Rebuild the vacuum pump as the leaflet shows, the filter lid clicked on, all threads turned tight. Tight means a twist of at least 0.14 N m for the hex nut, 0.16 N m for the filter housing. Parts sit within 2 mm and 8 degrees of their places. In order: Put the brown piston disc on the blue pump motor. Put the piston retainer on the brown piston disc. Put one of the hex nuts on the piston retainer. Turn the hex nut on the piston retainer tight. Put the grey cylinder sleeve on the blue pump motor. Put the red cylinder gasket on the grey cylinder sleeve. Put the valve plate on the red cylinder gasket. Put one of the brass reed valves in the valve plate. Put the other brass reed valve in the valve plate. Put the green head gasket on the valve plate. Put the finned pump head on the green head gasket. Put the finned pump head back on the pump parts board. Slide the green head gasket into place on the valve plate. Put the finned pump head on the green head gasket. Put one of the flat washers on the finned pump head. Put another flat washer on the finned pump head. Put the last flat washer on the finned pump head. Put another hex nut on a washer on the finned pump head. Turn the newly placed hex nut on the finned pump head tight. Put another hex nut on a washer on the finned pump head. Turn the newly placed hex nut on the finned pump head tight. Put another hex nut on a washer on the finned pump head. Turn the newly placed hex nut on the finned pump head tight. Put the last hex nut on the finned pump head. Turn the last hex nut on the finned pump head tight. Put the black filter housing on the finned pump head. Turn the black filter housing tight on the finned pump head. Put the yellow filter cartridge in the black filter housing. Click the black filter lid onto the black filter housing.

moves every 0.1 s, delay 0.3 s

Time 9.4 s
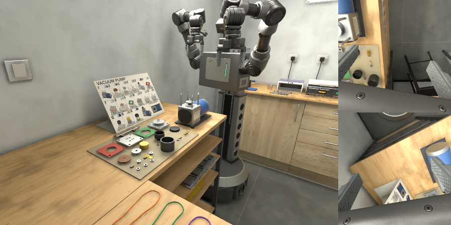C520 R546520595500600500565500424110e523450659 L573528480500600500564500424110e628463511

hold
B500500501
B500500505
B500500510
B500500516
B500500521
L501500500 B500500526
B500500530
L501500500 B500500536
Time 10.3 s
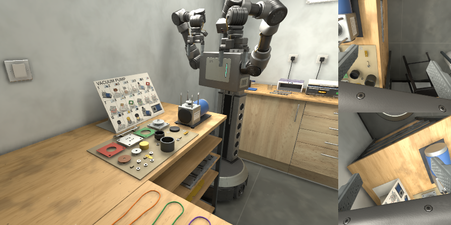C520 R547520593500600500567500426110e522450655 L578528479500600500567500426110e634463511

B500500540
B500500545
B500500549
R501500500 B500500552
L501499500 B500500556
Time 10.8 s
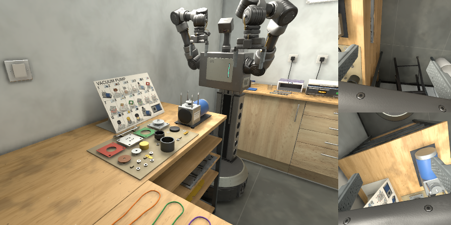C520 R553520584500600500576500435110e519450642 L598528475500600500576500435110e650463515

B500500561
B500500565
B500500567
B500500571
B500500574
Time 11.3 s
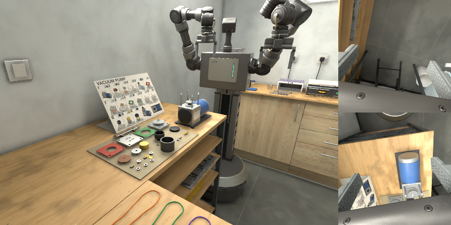C520 R564520572500600500588500453110e519450620 L632527474500600500588500453110e674463525

L501500501 B500500576
R501499500 B500500577
B500500581
B500500583
B500500585
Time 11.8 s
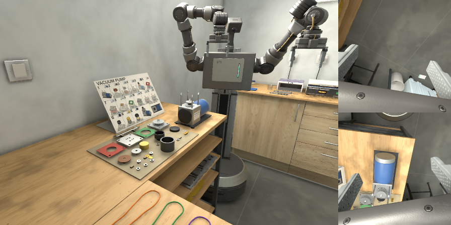C520 R582520559500600500598500478110e526450593 L674528484500600500598500478110e702463545

B500500585
B500500586
B500500586
B500500589
B500500587
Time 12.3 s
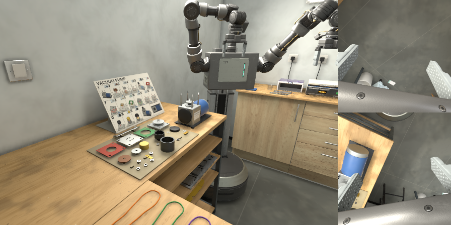C520 R606520552500600500600500510110e542450567 L716528509500600500600500510110e724463575

B500500587
B500500587
B500500586
B500500584
B500500584
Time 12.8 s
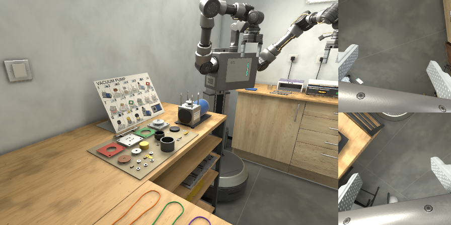C520 R632520552500600500591500541110e567450546 L750528548500600500591500541110e736463613

B500500582
B500500579
B500500576
B500500574
B500500572
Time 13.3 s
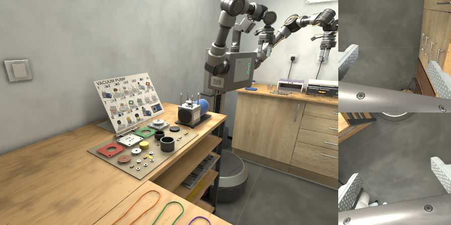C520 R656520561500600500574500568110e595450534 L769528593500600500574500568110e736463650

B500500568
B500500565
B500500562
L500500499 B500500557
B500500553
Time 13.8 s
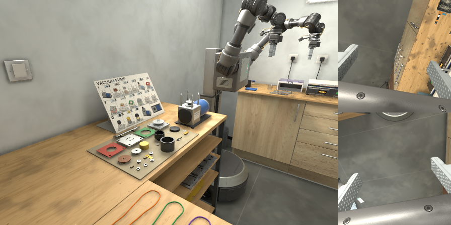C520 R673520574500600500553500585110e621450532 L774528635500600500553500585110e726463681

B500500549
L499499499 B500500545
B500500541
B500500536
R499500499 L500500499 B500500531
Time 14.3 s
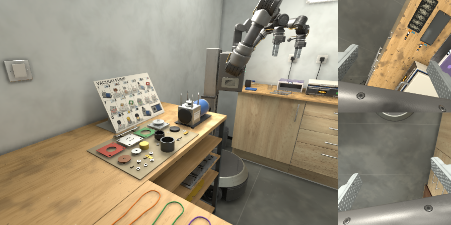C520 R683520586500600500535500594110e640450534 L769528667500600500535500594110e714463701

B500500526
B500500522
B500500517
L500500499 B500500511
B500500506
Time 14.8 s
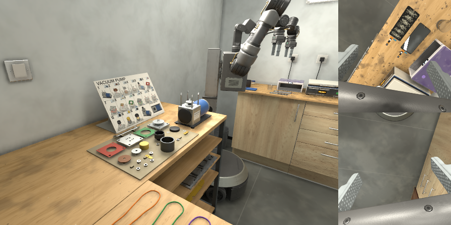C520 R688520595500600500522500598110e651450537 L763528686500600500522500598110e706463711

B501500501
B506500494
B513500485
B521500476
R503501497 L504501497 B528499468
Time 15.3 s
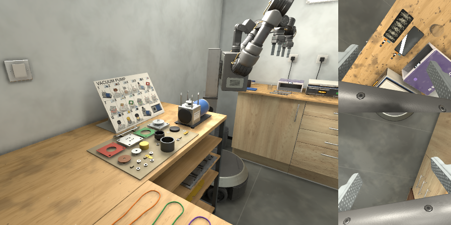C520 R689520596500600500520500598110e653450538 L762528689500600500520500598110e705463713

B534499460
B540498455
B547498449
B552497444
B557497437
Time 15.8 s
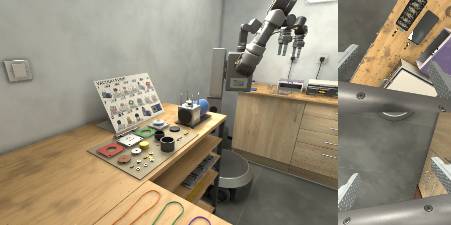C520 R698520585500600500531500595110e656450530 L782528668500600500531500595110e731463696

B561496433
L500500497 B565496429
B568495426
B570495423
L499500498 B571495422
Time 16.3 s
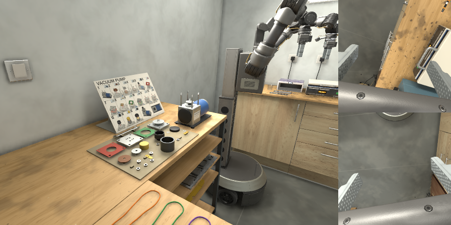C520 R714520558500600500552500585110e661450513 L815528620500600500552500585110e773463657

B571495422
B572494421
B572494422
B571495424
B567495428
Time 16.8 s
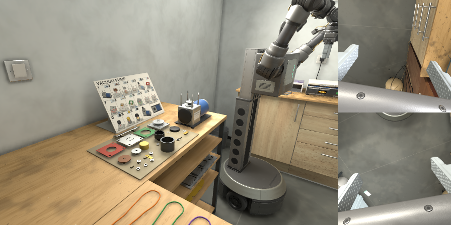C520 R725520519500600500575500566110e661450492 L839528549500600500575500566110e810464596

B565495429
B562495432
B556496440
L499499501 B551496445
B546497451
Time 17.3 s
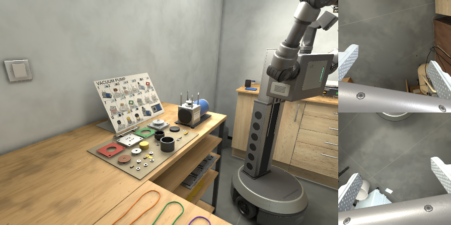C520 R724520481500600500591500542110e655450474 L842528477500600500591500542110e828463532

B541497457
B535498464
L500499501 B527498473
B520499481
L501498504 B513499489
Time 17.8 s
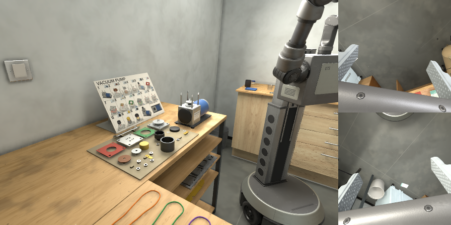C520 R717520455500600500597500523110e648450462 L832528427500600500597500523110e829463487

R501499504 B506499495
L501499504
hold
hold
hold
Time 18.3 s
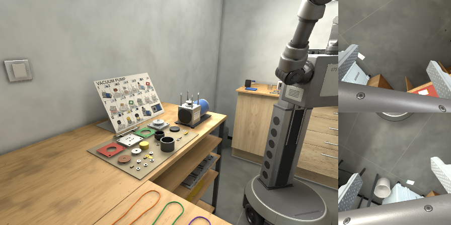C520 R714520447500600500598500518110e647450459 L828528414500600500598500519110e828463477

hold
hold
hold
hold
R500500500 L500500500
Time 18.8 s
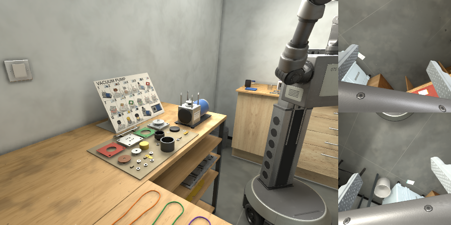C520 R714520448500600500598500518110e647450459 L827528414500600500598500518110e828463477

hold
hold
B501500498
B504500493
B507500488
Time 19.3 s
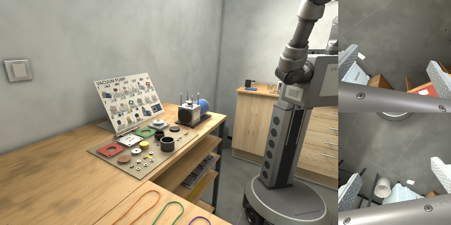C520 R714520448500600500598500518110e647450459 L827528414500600500598500518110e828463477

B510500484
B513500479
R499500499 L499500499 B516500474
B519500470
R499500500 B522500465
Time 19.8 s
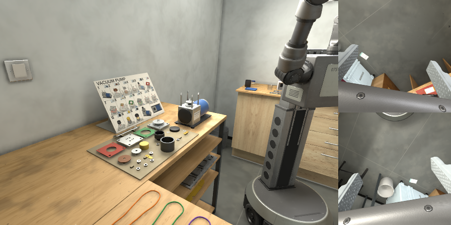C520 R709520443500600500599500511110e643450459 L820528401500600500599500511110e826463466

L499500499 B525499458
B527499454
B530499451
B532499447
B534499441
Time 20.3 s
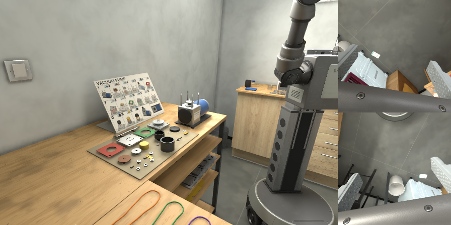C520 R698520434500600500600500496110e635450460 L801528376500600500600500496110e816463438

L499500500 B536498437
B539498432
R498500500 B541498429
L498500499 B542498426
B543497421
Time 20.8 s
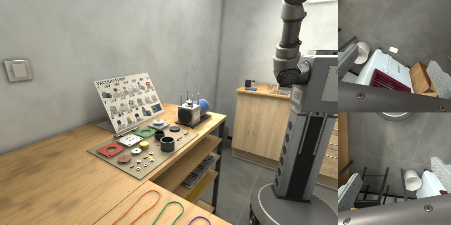C520 R676520421500600500596500471110e623450462 L761528339500600500596500471110e793463398

R499500501 B544497419
L498499501 B545497419
B546497417
B547496413
B548496413
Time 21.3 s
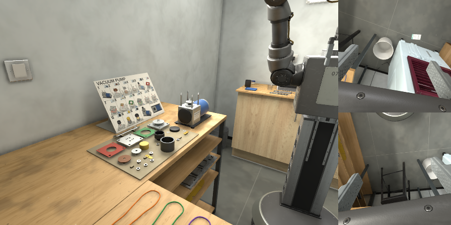C520 R650520415500600500584500446110e609450469 L710528313500600500584500446110e753464358

B547496416
L499499502 B547496415
B548496413
B546496417
B546496417
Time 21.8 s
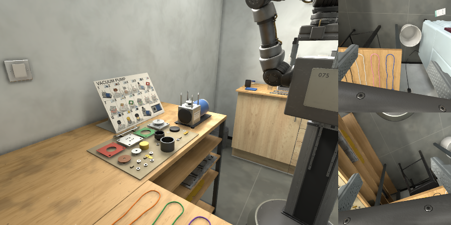C520 R618520417500600500562500422110e597450482 L641528301500600500562500422110e697463330

B545496419
B545496421
B543496425
B542496427
B540496430
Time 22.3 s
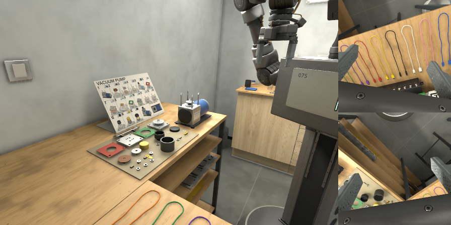C520 R590520429500600500535500406110e590450497 L576528311500600500535500406110e638463321

B538497434
B536497439
L502499500 B534497443
B532497446
B529498453
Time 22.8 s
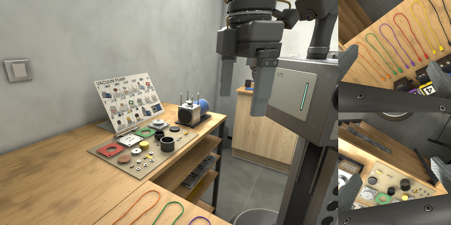C520 R569520446500600500508500400110e588450511 L524528337500600500508500400110e587463329

B527498458
L501500499 B523498464
B521499467
B518499473
L501499499 B515499476
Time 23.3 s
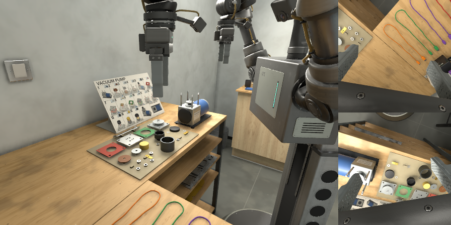C520 R558520461500600500488500401110e589450522 L492528363500600500488500401110e552463343

B512499480
R501500499 B509499486
L502499499 B506499490
B503499494
B500499492
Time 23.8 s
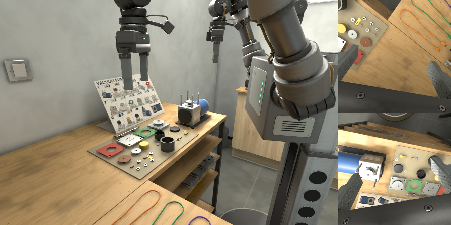C520 R553520469500600500479500402110e589450527 L478528377500600500479500402110e536463352

B500499480
B500499462
R500500503 L499500504 B500499447
L499500505 B500499438
B500499433
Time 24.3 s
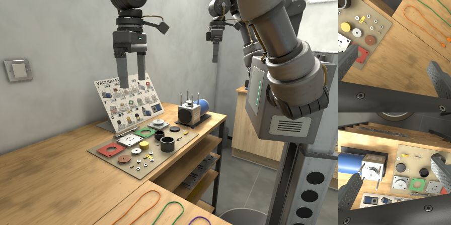C520 R554520472500600500474500404110e594450529 L475527385500600500474500404110e531463357

B499499433
R501499499 B499499436
B499499445
B499499459
B499499475
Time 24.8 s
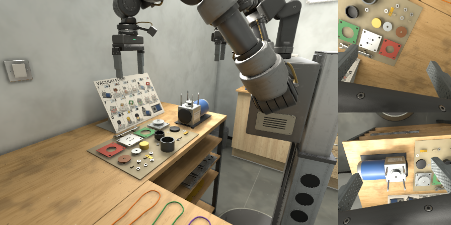C520 R565520489500600500451500413110e617450533 L467528423500600500451500413110e515464382

R499500498 L499500498
L499500496
hold
hold
hold
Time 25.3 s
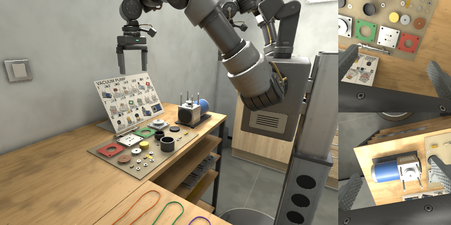C520 R570520493500600500444500417110e625450533 L467527436500600500444500417110e511463391

hold
hold
hold
B500500500
R500498500 L500498500
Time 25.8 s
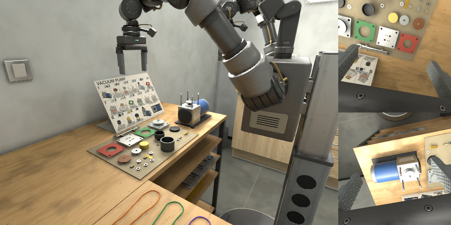C520 R570520493500600500444500417110e625450533 L467527436500600500444500417110e511464391

R500493501e500493500 L500492501e500493500
R500485500e500485500 L501485500e500485500
R501478500e500479500 L501478500e500478500
R501473499e502476498 L501473499e502476502
R500473500e502475498 L500472500e502475503
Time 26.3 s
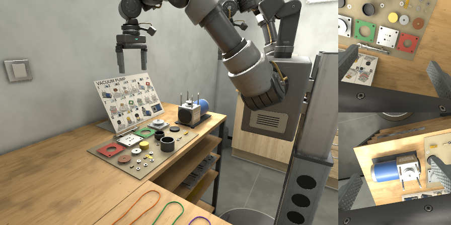C520 R570517493500600500444500417110e626447533 L467525436500600500444500417110e511461391

R500474500e501475498 L500473500e502475502
R500476500e500477500 L500477500e500477501
R500476500e500477500 L499477500e500477500
R500477500e500477500 L500478500e500477500
R500477500e500477500 L500477500e500477500
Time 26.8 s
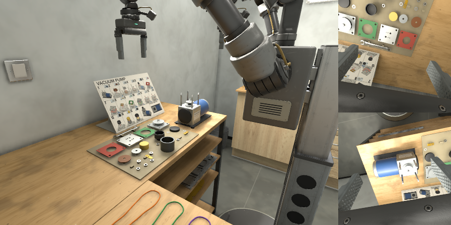C520 R570504493500600500444500417110e626436532 L467512436500600500444500417110e512449392

R500478500e500478500 L500478500e499478499
R500477500e500477500 L500477500e500478500
R500478500e500478500 L500478500e500478499
R500478500e500478501 L500478500e500477500
R500479500e499478501 L500478500e499478499
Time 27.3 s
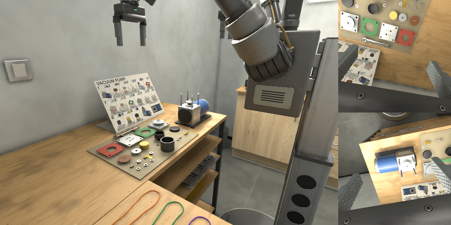C520 R570493493500600500444500417110e626424532 L467501436500600500444500417110e512438392

R500481500e498478503 L500481500e497479497
R500487500e497482504 L500487500e496483495
hold
hold
hold
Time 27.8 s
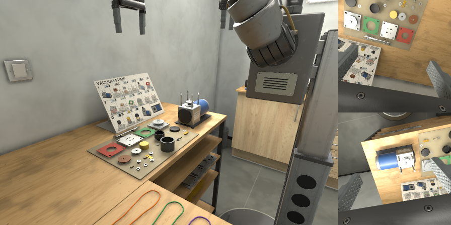C520 R570483493500600500444500417110e626414533 L467491436500600500444500417110e511427391

hold
R501499500 L501498500
L501499500500500500460
R504499507500502500500 L500508498500503500460e499501494
R509500518500506500500 L498523494500508500460e495505486
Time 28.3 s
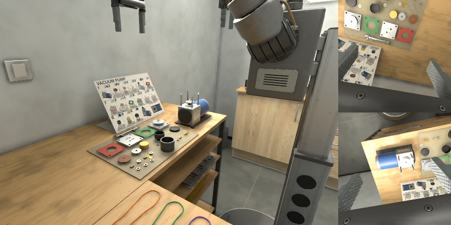C520 R570483493500600500444500417110e625413533 L467491436500600500444500417110e511427391

R516500533500510500500 L496543489500515500470e486514476
R523499545500514500500 L495558486500521500500e475526470
R527499554500517500500 L494567485500524500500
R528500558500518500500 L493572484500526500500
R528500559500518500500 L493572484501526500500e469545475
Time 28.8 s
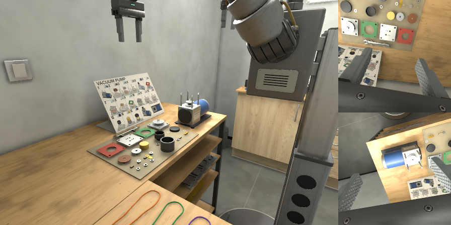C520 R576483504500600500435500424110e633415540 L465505432500600500430500428070e506432383

R529500559501518499500e540508512 L493572483501525500500e469551476
R529500557501518499500e539505504 L493571482500525500500e471555479
R528499555501518500500 L493570482500525501500e475554483
R522500543501514500500 L494571482500525500500e479554484
R513500525501508500500 L493571483500525500500e483554485
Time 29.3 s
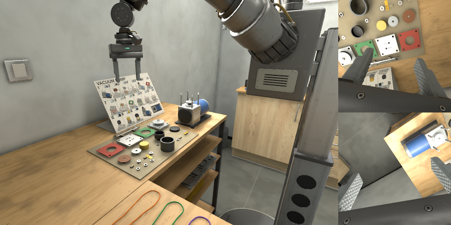C520 R589483533500600499415499448110e653420549 L462541424500600500406500465066e491454372

L494556487500520500500e488544489
L496529492
hold
R501500499
hold
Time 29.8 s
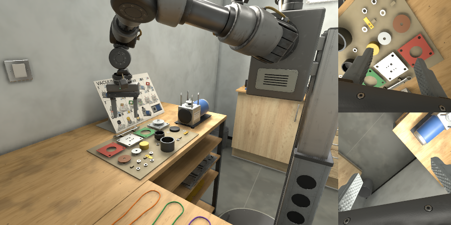C520 R595483544499600499409499459110e659422551 L459570417501600500400501499066e483476366

hold
hold
L499500500
hold
R500500500
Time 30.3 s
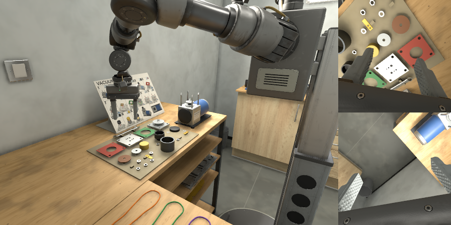C520 R596483544499600500409499459110e659422551 L459569417500600500400500498066e483476366

L501499501
R500500501
hold
L499503499500501500500
L498514496500503500500
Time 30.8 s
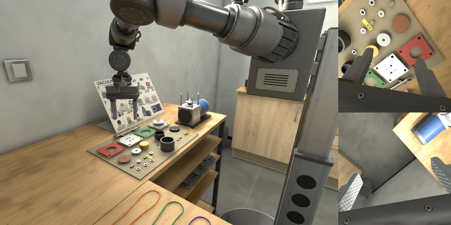C520 R595483544499600500409499459110e659422551 L459569417500600500400500498066e483476366

L497527493500506500500e497520495
L496543490501510500500e496531493
L495553488501512500500e495541495
L494559486500513500500e496540495
Re498500502 L495556488500512501500
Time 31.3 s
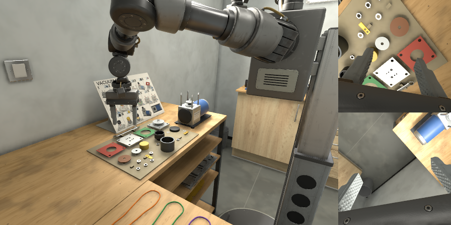C520 R595483544499600500409499459110e659422551 L458578415500600500400500506066e482483365

L497545492500508501500
L498530497
L500517499
hold
hold
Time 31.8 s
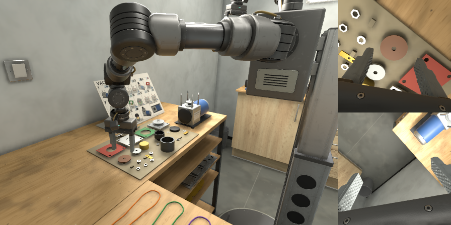C520 R595483544500600500409500459110e659422551 L456603410500600500402500522066e480498366

hold
hold
L501505500
L501511501
L501515500
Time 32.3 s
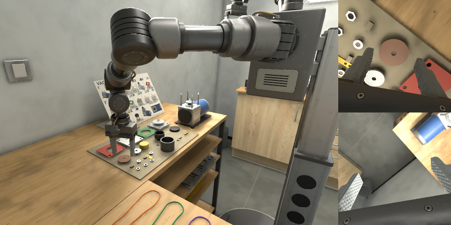C520 R595483544499600500409499459110e659422551 L456604410500600500402500522066e480499367

L500514500
L500509500
L500504500500500500479
hold
hold
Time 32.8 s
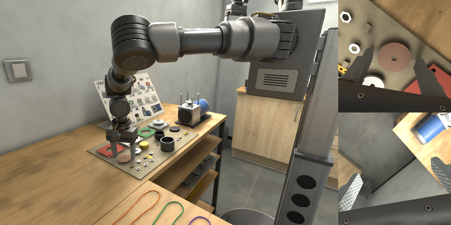C520 R595483544500600500409499459110e659422551 L456610410500600500402500522066e480502368

L501500500
hold
hold
hold
hold
hold
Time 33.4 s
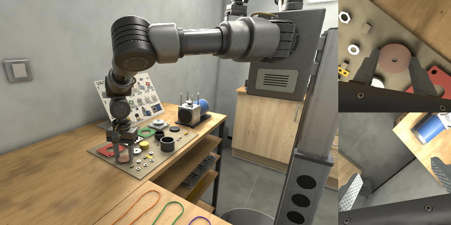C520 R595483544499600500409499459110e659422551 L456610410500600500402500522048e480502368

hold
L500501499
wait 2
L504490504500501500500
L509479511
L519471527501501500500
L529470540500502500500
L536471549
L538471553500503500500e495484538
L538473552e496483542
